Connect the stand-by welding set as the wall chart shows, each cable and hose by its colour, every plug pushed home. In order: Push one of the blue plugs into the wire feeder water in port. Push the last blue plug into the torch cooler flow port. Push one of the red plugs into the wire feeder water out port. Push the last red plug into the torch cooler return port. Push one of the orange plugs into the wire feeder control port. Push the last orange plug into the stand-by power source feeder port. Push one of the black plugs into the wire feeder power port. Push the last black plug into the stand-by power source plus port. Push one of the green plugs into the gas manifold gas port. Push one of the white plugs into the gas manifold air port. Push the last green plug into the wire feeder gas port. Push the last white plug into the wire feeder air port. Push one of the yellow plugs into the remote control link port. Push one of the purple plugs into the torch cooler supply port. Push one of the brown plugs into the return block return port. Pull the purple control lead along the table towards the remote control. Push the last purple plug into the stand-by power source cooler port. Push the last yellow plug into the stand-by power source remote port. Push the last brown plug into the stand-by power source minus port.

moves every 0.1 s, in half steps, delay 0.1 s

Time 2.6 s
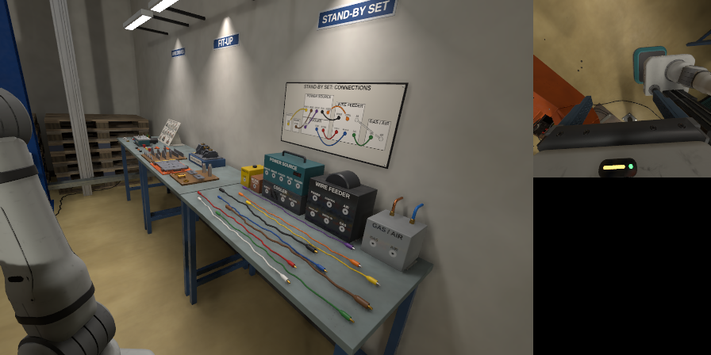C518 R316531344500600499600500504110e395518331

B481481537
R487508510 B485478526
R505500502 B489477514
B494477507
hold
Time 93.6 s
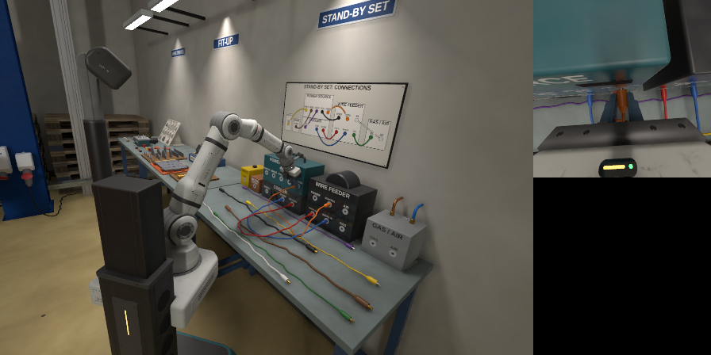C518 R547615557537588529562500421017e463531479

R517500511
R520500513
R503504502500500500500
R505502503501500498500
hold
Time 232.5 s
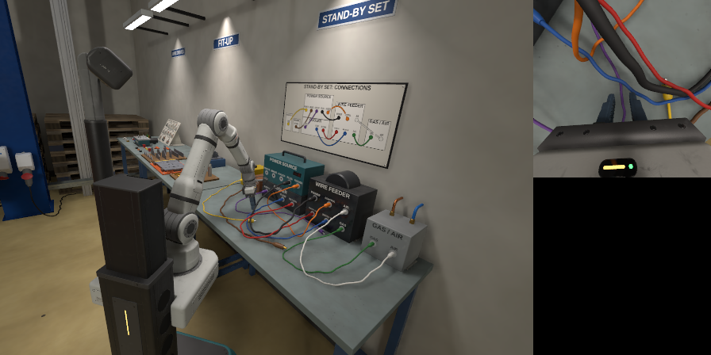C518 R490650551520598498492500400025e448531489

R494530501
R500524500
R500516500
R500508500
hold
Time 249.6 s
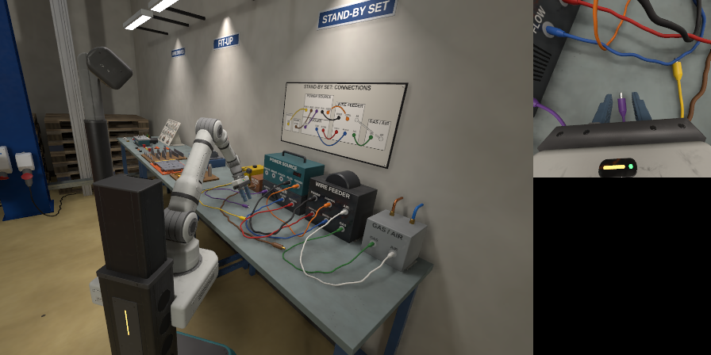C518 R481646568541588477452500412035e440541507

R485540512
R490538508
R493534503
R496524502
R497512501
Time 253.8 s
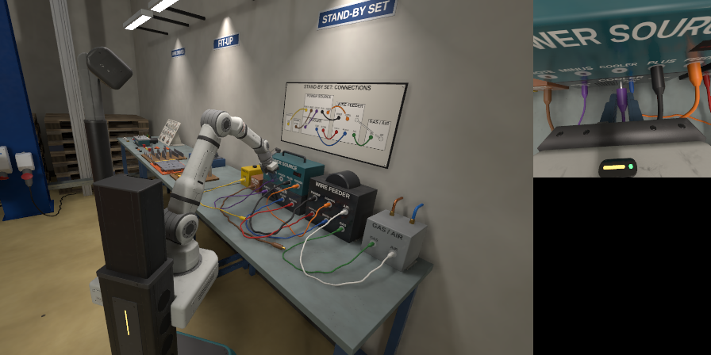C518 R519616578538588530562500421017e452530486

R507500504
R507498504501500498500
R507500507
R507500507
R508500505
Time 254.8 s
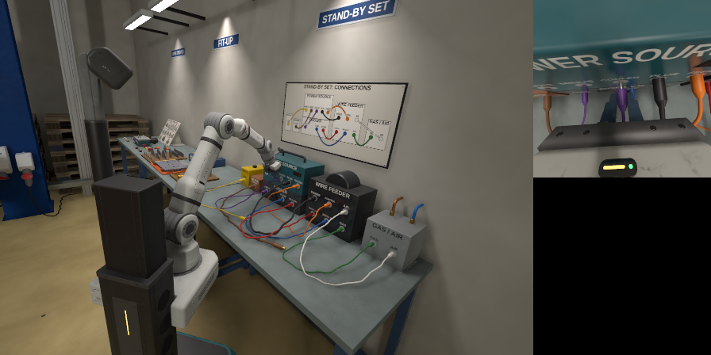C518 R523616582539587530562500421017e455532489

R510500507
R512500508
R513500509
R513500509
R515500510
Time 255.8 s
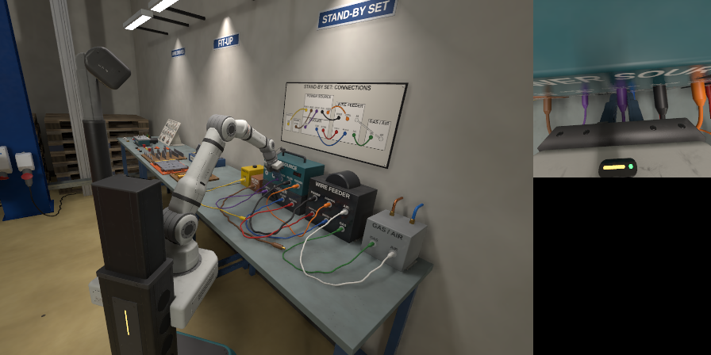C518 R525615583537588529562500422017e457535492

R505502503502500497500
hold
hold
hold
hold
R502500501500500500500
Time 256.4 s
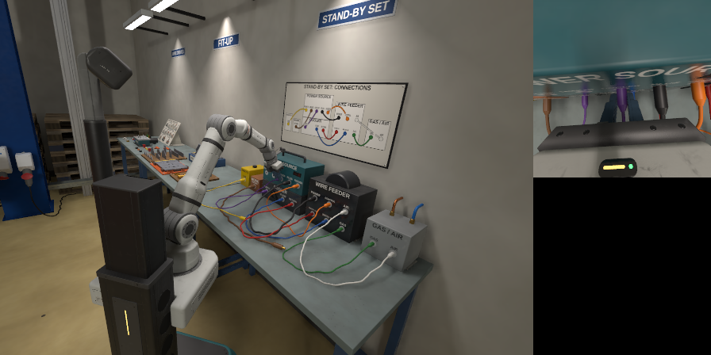C518 R525616583538588529562499422017e456534492

hold
hold
hold
R500500500
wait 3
R500500500500500500514
hold
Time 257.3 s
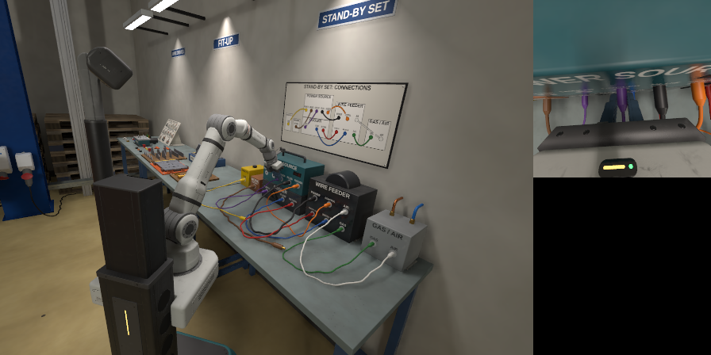C518 R525616583538588529562499422018e456534491

hold
hold
hold
R497490498501500498500
R494476494502500497503
R480458482503506499500
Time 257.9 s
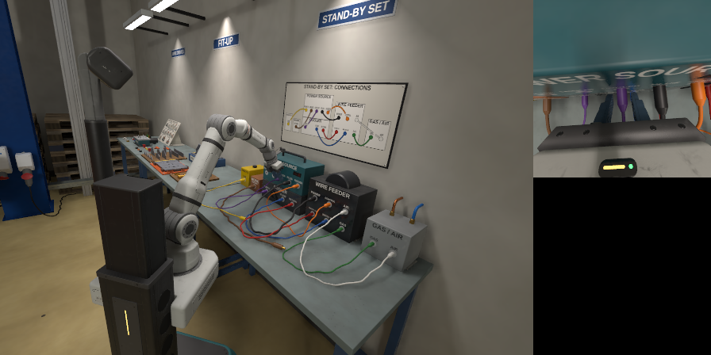C518 R525614583538588530562499422031e455533490

R463444469502516501500
R445446452500526500500
R434462437500534500500
R431482431500538500500
R433496430500540500500
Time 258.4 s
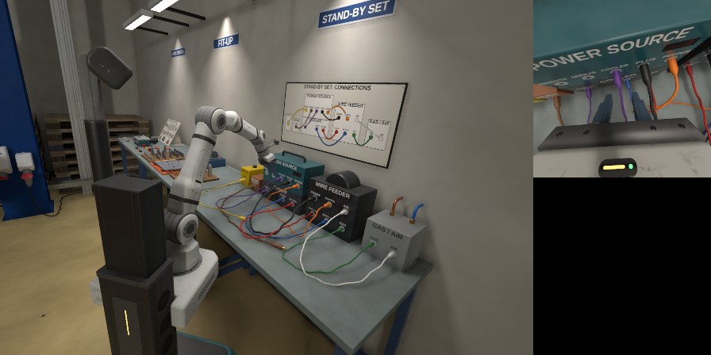C518 R512603571544587522544500410034e444524478

R437508432499540502500
R441516433499538502500
R445522435500538500500
R446528436502538501500
R449534435501538503500
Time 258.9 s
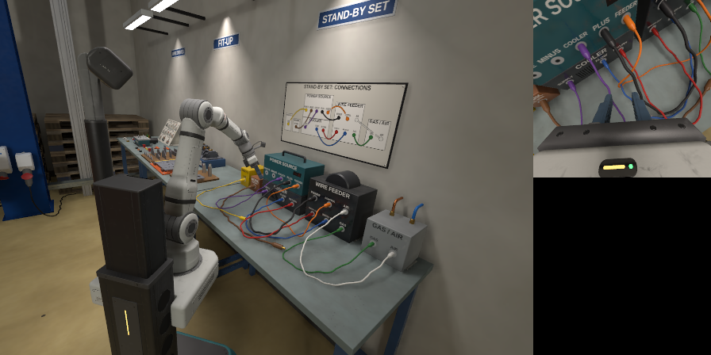C518 R495606553549587505509501400034e436520468

R452540438499538502500
R456550443499538502500
R461560446502538501500
R470570451502538501500
R478580457499538502500
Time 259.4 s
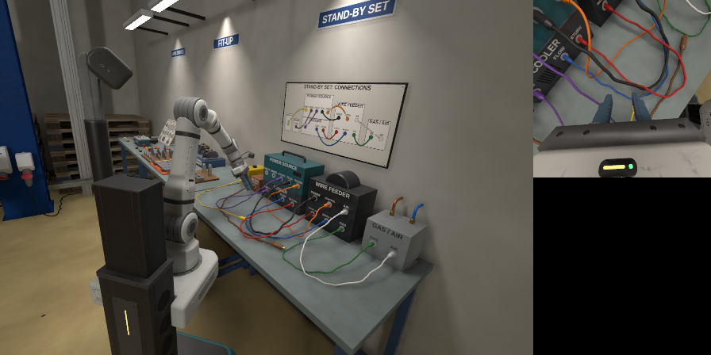C518 R484620537547588489474502403034e434520468

R488588468499536502500
R495588478502534501500
R500574486502526501500
R504554491502518501500
R502530494500510500500
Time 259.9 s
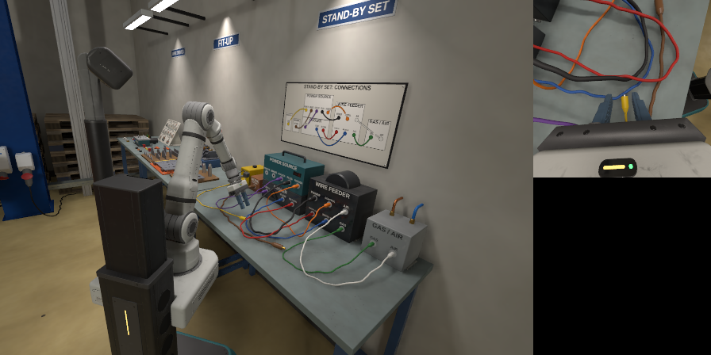C518 R481641530541588476447502415034e438525481

R499512497
hold
hold
R500500500
R496508502501498503500
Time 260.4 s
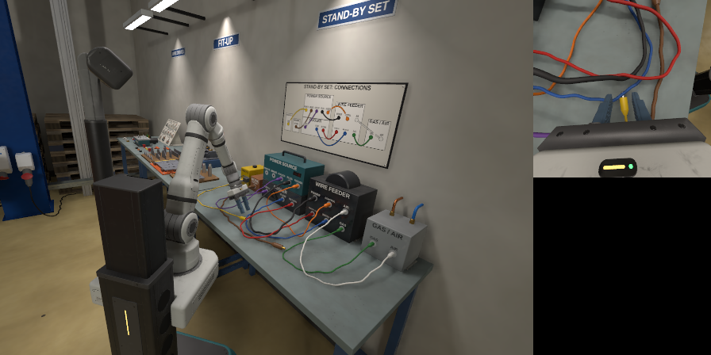C518 R482644530540588475444502417034e439525483

R489520505499496504500
R486530507499494504500
R487534508499494504500
R491534506501496503500
R493534503
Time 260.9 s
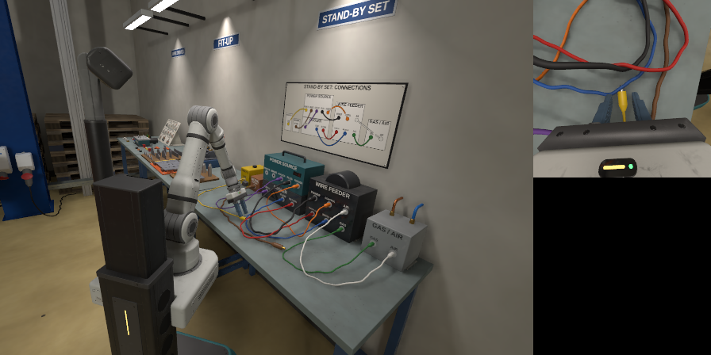C518 R479652531538589476448500415034e439528488

R496526502
R499516502
hold
hold
R500500500500500500465
hold
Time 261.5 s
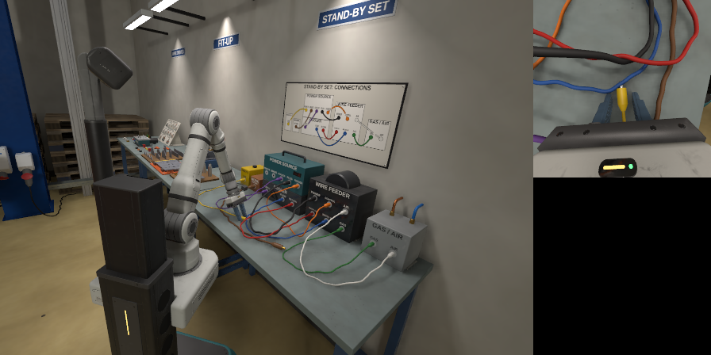C518 R478656532538589477448500415034e440530491

hold
hold
hold
hold
R497498501
R486494507
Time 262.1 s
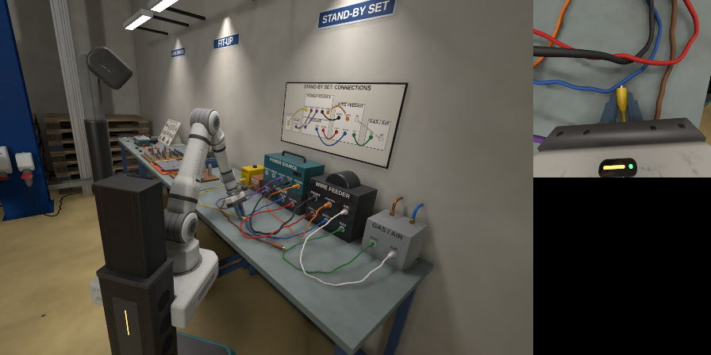C518 R478656532538589476448500415017e440530491

R476488515
R469476518
R469460518498500496500
R477438513492500487500
R486420510485500478500
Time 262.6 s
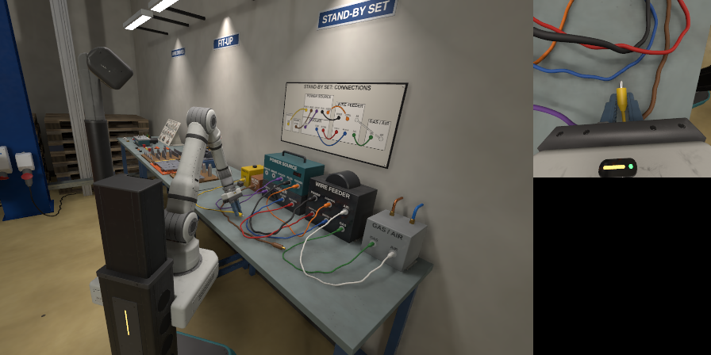C518 R471649536540588475448500414017e435528488

R498414503483500472500
R508412496482500469500
R515414491482502469500
R519418489483500472500
R517432492487496480500
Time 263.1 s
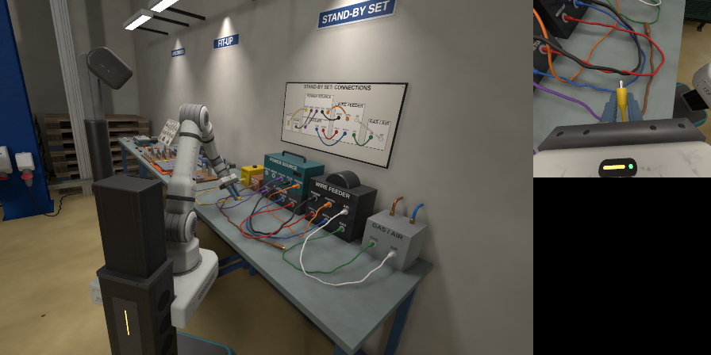C518 R472626535561570463448500415017e430526485

R513444499495492489500
R511442519500484500500
R511438538501474506500
R513446556503468507500
R515456568503466509500
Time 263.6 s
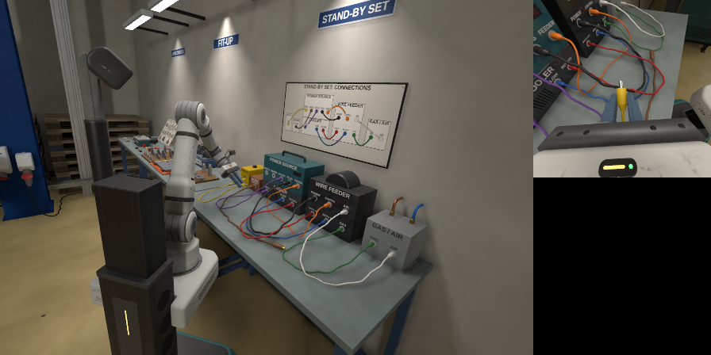C518 R476609540568567471462499408017e429522477

R517470573502466511500
R517482573502464511500
R517492573503464509500
R518498571502464511500
R518504571501464513500
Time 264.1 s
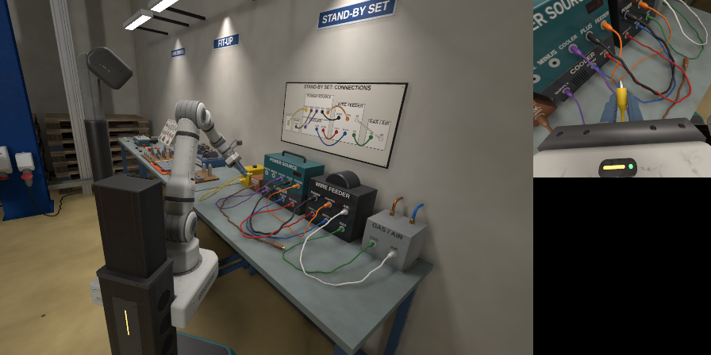C518 R480604560567574495494499400017e431523479

R518510571500466512500
R519514570501466510500
R519518570500464512500
R522520569498464511500
R523522570498464511500
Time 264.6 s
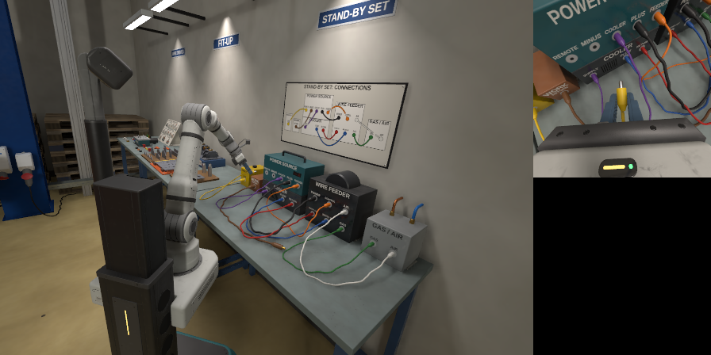C518 R485607579557581515526500404017e435527486

R527524572498464511500
R530524570495466511500
R533526567496470509500
R533524560497472508500
R529520543497478505500
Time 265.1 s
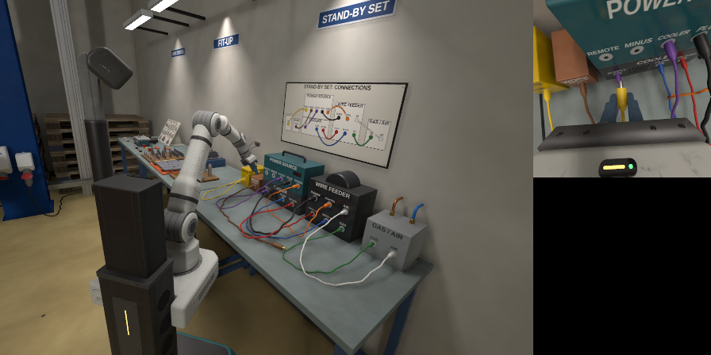C518 R493613598542586528554500416017e443535498

R524514530498486503500
R512508515499492502500
hold
hold
hold
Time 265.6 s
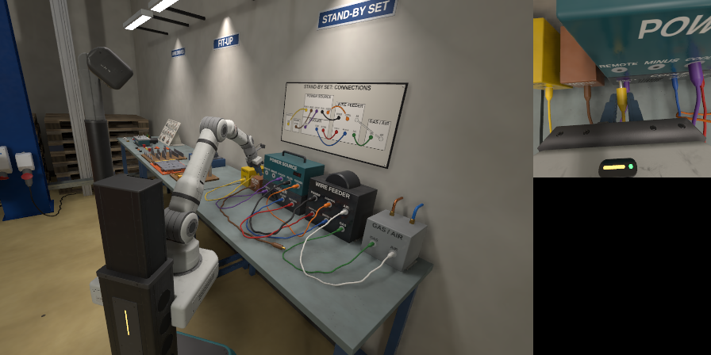C518 R497616604538588530562500422017e446538502

R500500500
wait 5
R503498502
R508498505
R507500507
R507500507
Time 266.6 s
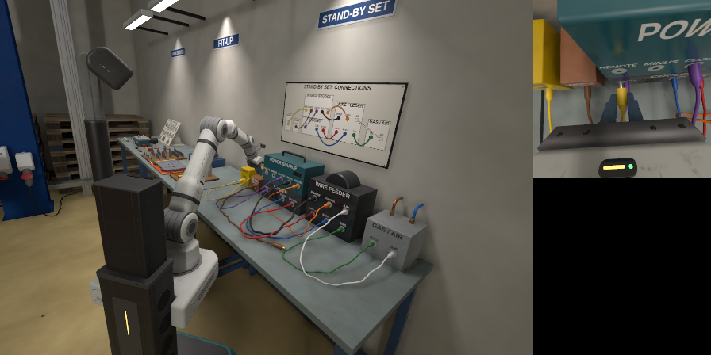C518 R498616604538588530562500422017e447539503

R507498507
R508498505
R508500505
R507500507
R507500507
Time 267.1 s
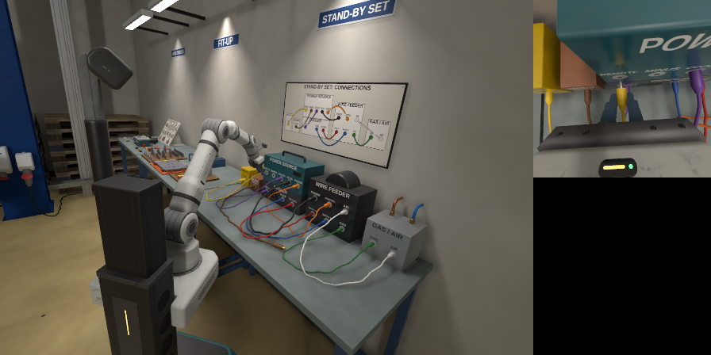C518 R500616606538588530562500422017e448540504

R508500505
R509498504
R508498505
R510500507
R512500508500502500500
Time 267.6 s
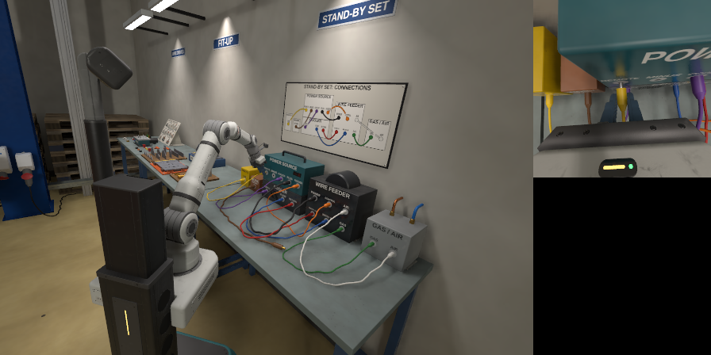C518 R502616608537588530562500422017e449542506

R513500509
R513500509
R515500510
R518500512
R520500513
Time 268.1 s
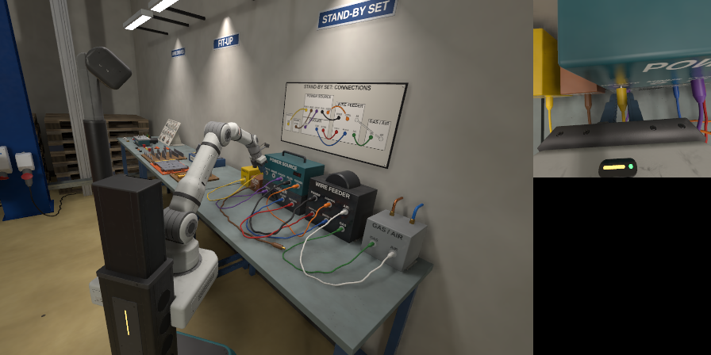C518 R503616609537588529562500421017e450544508

R518500512
R522500514
R503504502500500500500
R505502503502500497500
hold
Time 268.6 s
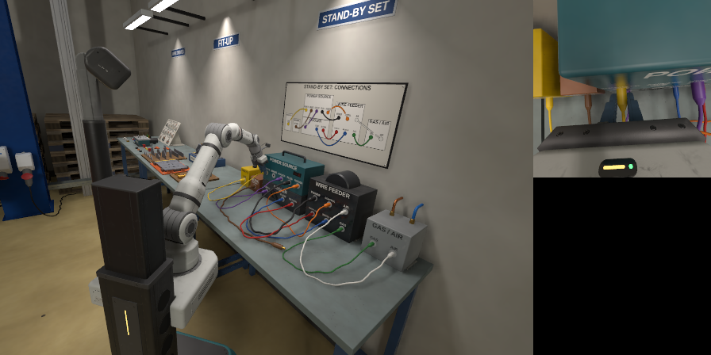C518 R504615609536589528562500421017e450544508

hold
hold
hold
R502500501500500500500
hold
hold
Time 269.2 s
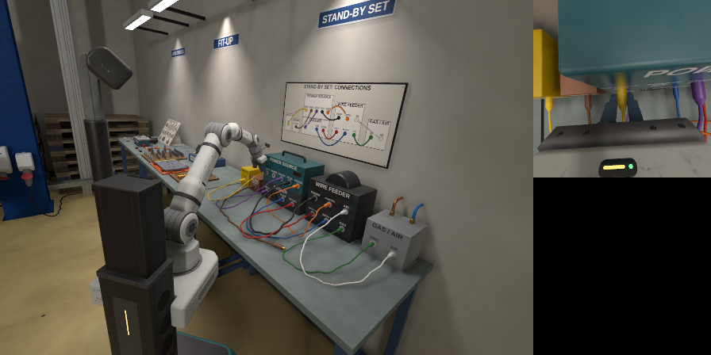C518 R504615609536589528562500421017e450544508

hold
hold
R500500500
hold
hold
hold
R500500500500500500514
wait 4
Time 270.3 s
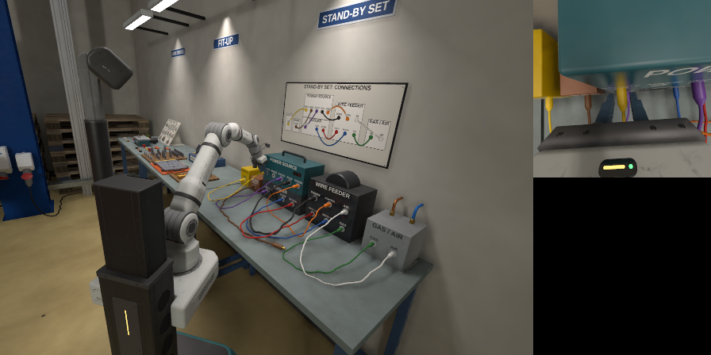C518 R504616610536589528562500421031e450544508

hold
R498494499501500498500
R496480495504500498500
R491466485504502498507
R486454467501506498500
R486454445500510500500
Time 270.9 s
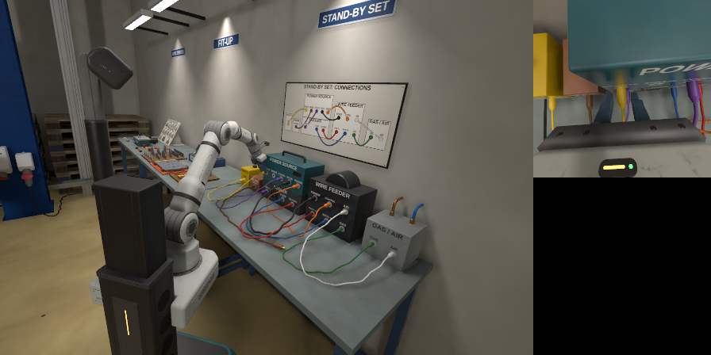C518 R502611607538588529561500421031e448539503

R494466417500516500500
R503480397500520500500
R509492391499522502500
R512500391499524502500
R515506390500526500500
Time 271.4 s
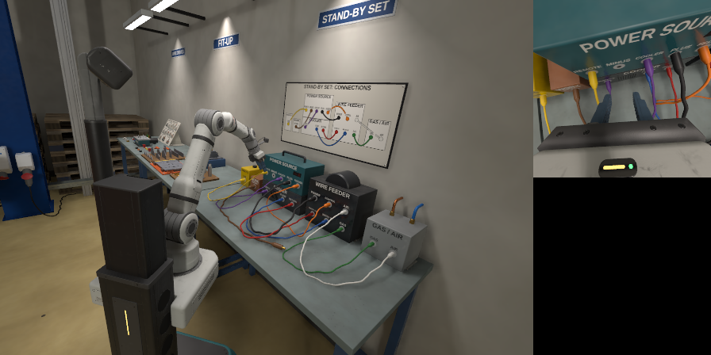C518 R502604583542588523547501412038e443527484

R517510389500526500500
R517514389500526500500
R518518392499528502500
R518520392499528502500
R520522393500528500500
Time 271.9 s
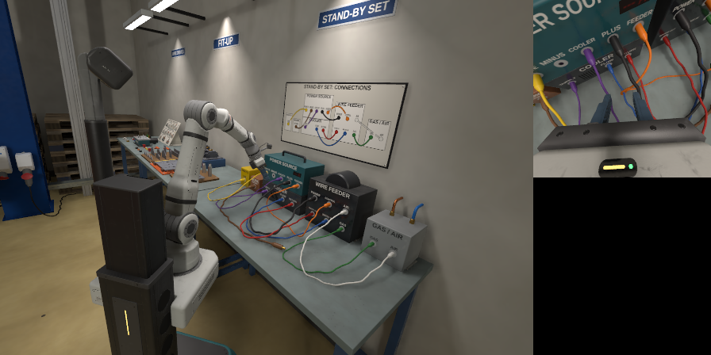C518 R507608553546588513524501403038e440521468

R520524393500528500500
R520526393500528500500
R520528396499528502500
R520528396497528501500
R520530396498528499500
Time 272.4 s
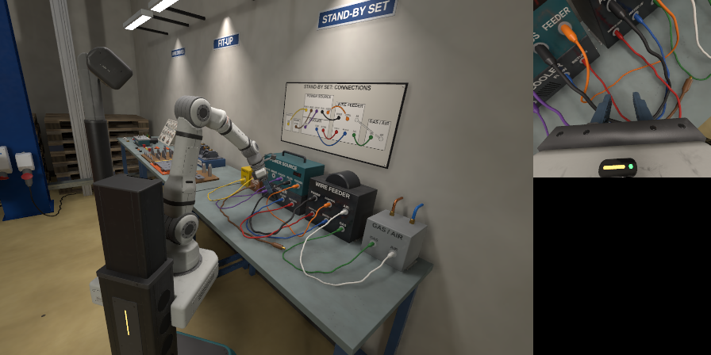C518 R512615525547588501498502400038e437518457

R520532396500528500500
R522536397500528500500
R521538399500526500500
R521540402500526500500
R523544400500526500500
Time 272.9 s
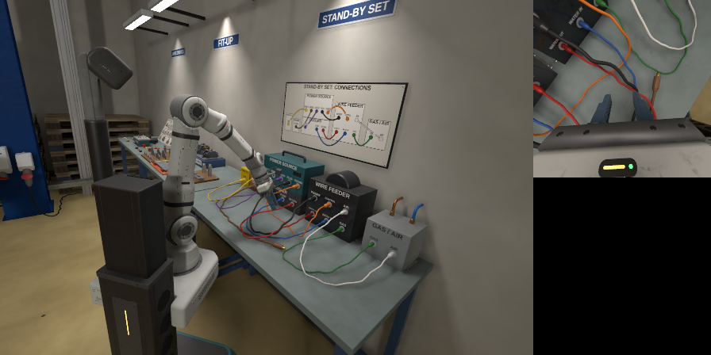C518 R518625497546588489473502404038e436517452

R526550405497524501500
R528554413497522501500
R527558429500518500500
R523556446500516500500
R517546463498512499500
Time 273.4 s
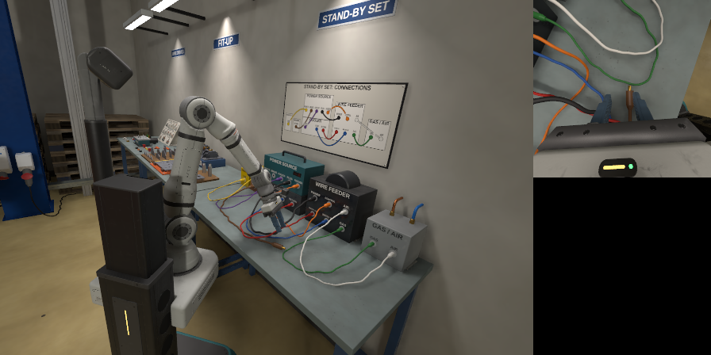C518 R525639474542588480454502411038e446519454

R511532479498506499500
hold
hold
hold
hold
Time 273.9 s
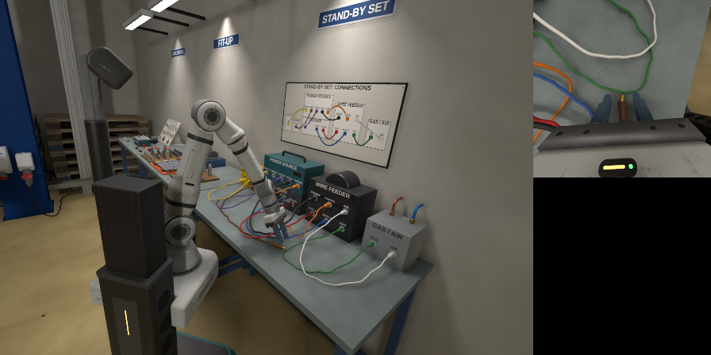C518 R527644470542588478450502413038e451520456

R493508507
R482518512499500502500
R477524516
R478526515499500502500
R483532511
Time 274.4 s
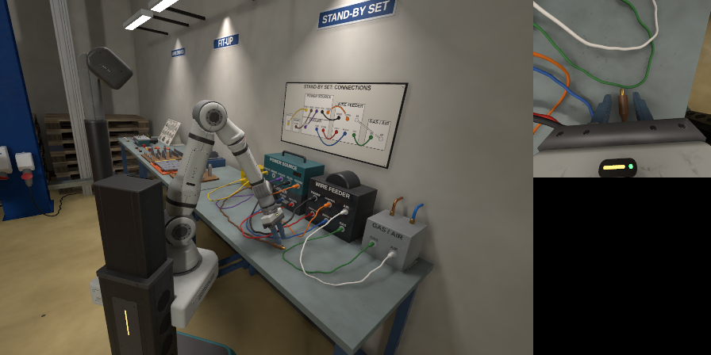C518 R523648473541588477450501413038e452521459

R491536506
R496530502
R499518502
R499508502
R500502500
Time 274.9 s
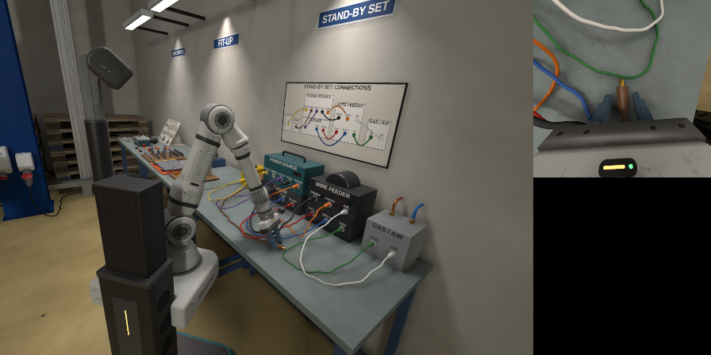C518 R521655474541588477450500413038e457523463

hold
R498500499500500500462
R500500500
hold
hold
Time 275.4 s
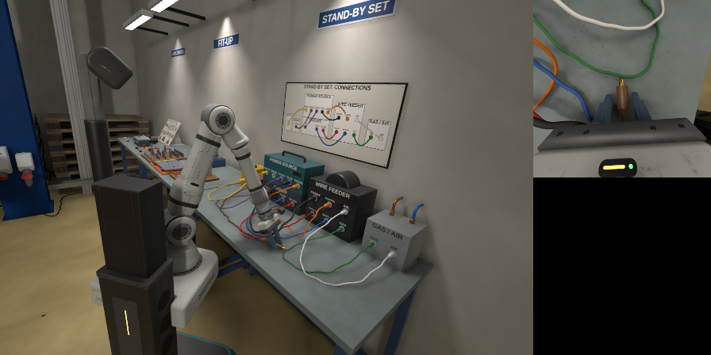C518 R521656474541588477450500413026e457523463

hold
hold
R500496500
R500484500
R500466500
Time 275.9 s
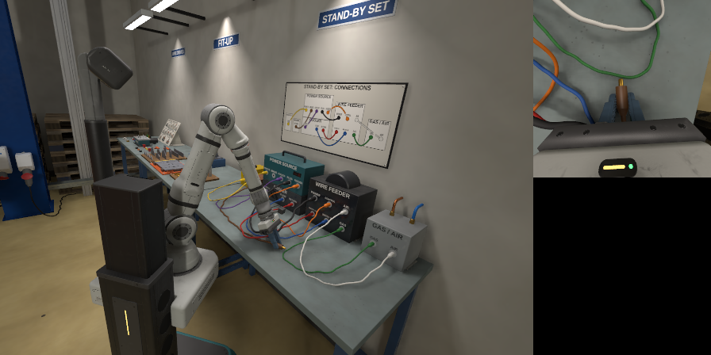C518 R521654474541588477450500413020e456523462

R501440498494500491500
R501420498487500480500
R504412498484500470500
R507412497483500467500
R509412497482500469500
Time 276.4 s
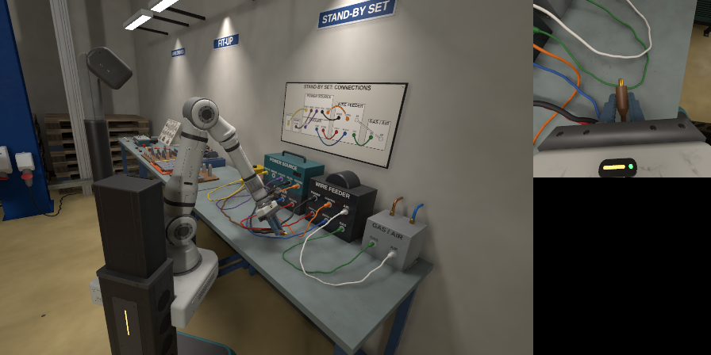C518 R522634473556576468450500413020e442518455

R509414497483500472500
R506422499488498478500
R497432505493494488500
R475440524499490497500
R453448546501486503500
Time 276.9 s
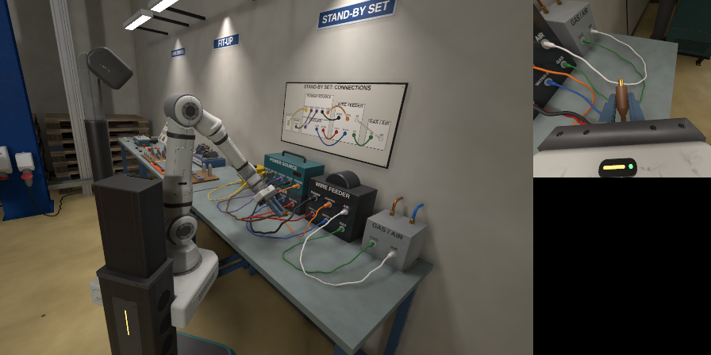C518 R521614475569563465454500411020e430517446

R437460564501482506500
R432474575503480507500
R430484578504480508500
R430490581503480509500
R431494584502478508500
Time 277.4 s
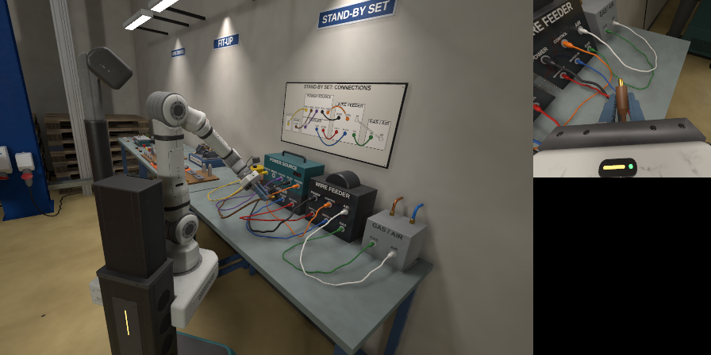C518 R503607494571568479471500404020e424517439

R432496585502476508500
R433496588503476509500
R435496589503476509500
R438496591501476510500
R441496590501476510500
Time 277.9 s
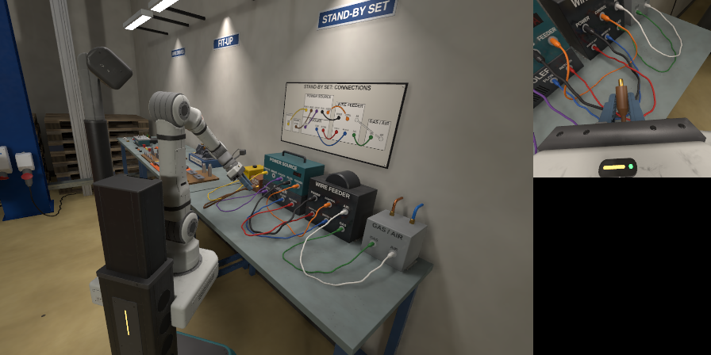C518 R485605517569573495492500400020e426517442

R446498594501474510500
R449498596501474510500
R454498599499474509500
R459498602499474509500
R467498605501476510500
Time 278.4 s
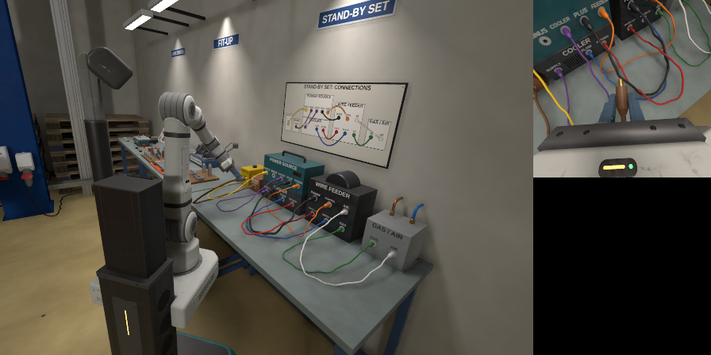C518 R472604543562578509516499401020e427517455

R479498606499476509500
R495502607499476509500
R510504605500476507500
R533508598500476507500
R553514590497476508500
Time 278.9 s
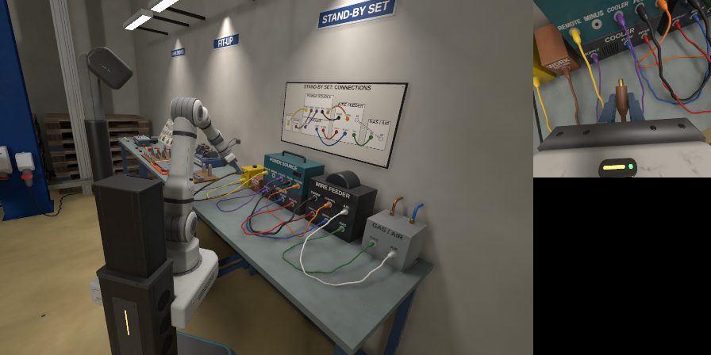C518 R472605571552583521537500407020e430521474

R570520575497478508500
R582524561498480506500
R592526546498480506500
R595528534497480505500
R588528522498484503500
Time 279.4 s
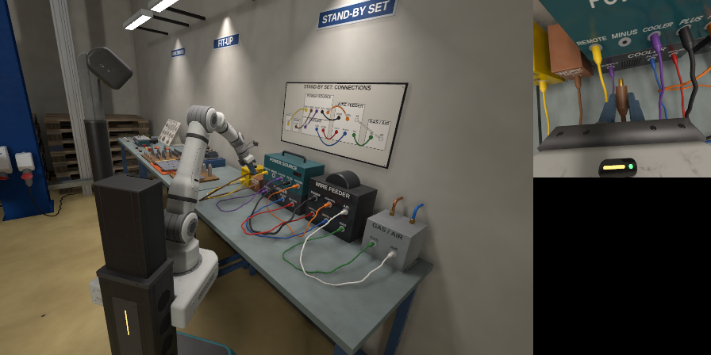C518 R494611587542586528555500417020e441528488

R576524516499486502500
R556520510499490502500
R539514506499494502500
R519506503
hold
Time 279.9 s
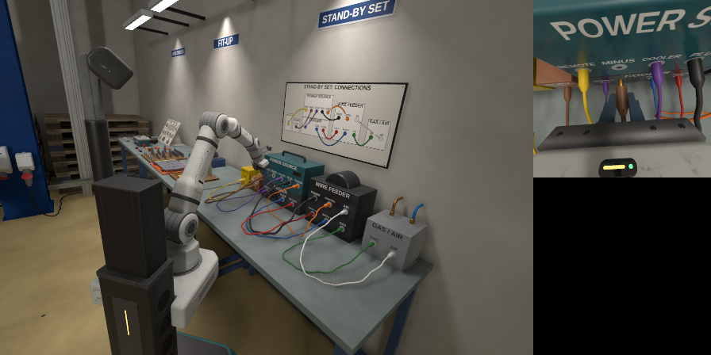C518 R507616590538587530562500421020e449533493

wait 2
R500500500
R502500504
R504500505499498502500
R506500506
R507500507500498500500
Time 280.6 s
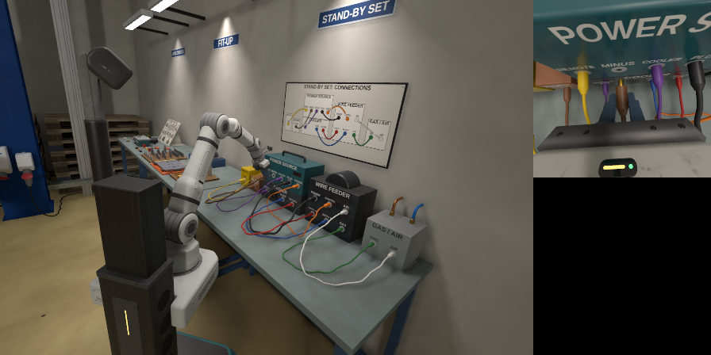C518 R508616591538588530562500422020e450533494

R506500506
R506500506500498500500
R506498506
R508498505
R508500505
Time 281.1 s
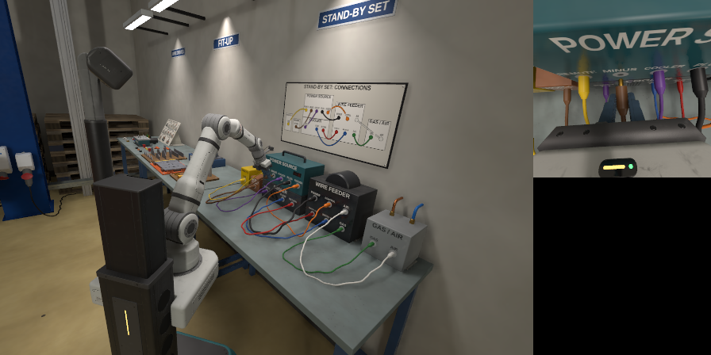C518 R510616593538588531563500423020e451535495

R508500505
R508500505
R508498505
R510500507
R511502509
